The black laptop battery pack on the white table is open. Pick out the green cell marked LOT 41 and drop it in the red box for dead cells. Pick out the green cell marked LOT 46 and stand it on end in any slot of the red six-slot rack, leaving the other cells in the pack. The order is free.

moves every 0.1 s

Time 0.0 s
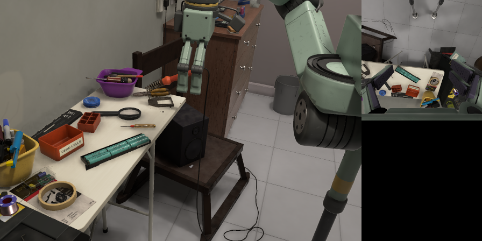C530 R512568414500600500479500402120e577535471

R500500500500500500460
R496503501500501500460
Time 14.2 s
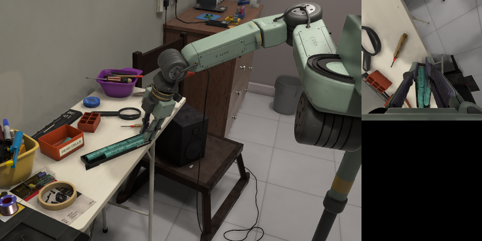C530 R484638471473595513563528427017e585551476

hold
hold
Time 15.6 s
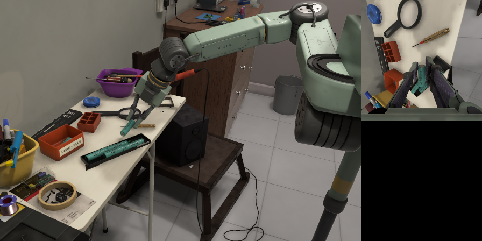C530 R474627473455588512586547480017e589550476

R477489504516473511500
R476489504517474512500
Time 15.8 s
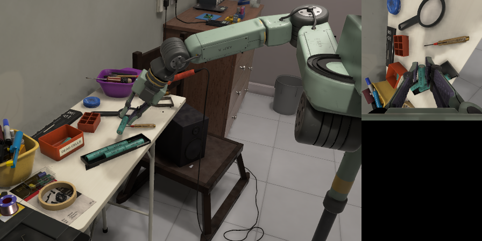C530 R469624474446583512584554503017e589552476

R476489504519475513500e503507501
R477489504519476513500e503508501
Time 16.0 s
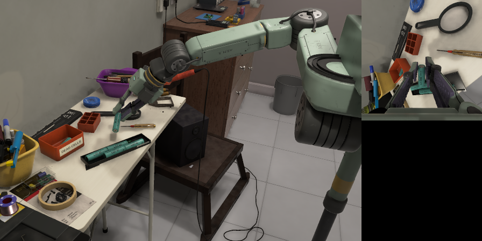C530 R463622475436576512575560527017e590554476

R478488504520478514500e505513502
R479489505521480515500e503514502
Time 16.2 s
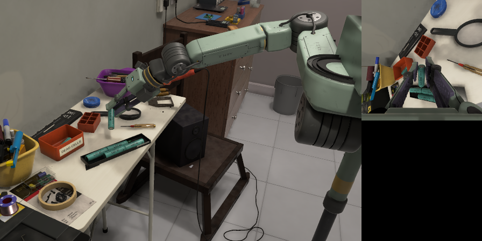C530 R458620476426567511563561549017e590557477

R480489504523481515500e504521503
R481490504524482515500
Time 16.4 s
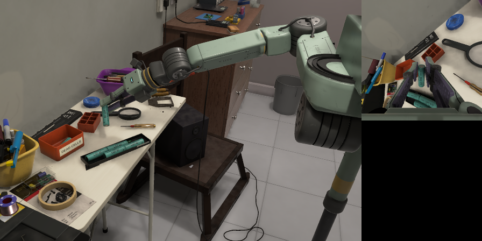C530 R453617476418556510547557568017e591560477

R483492504524484515500
R485494504525486516500
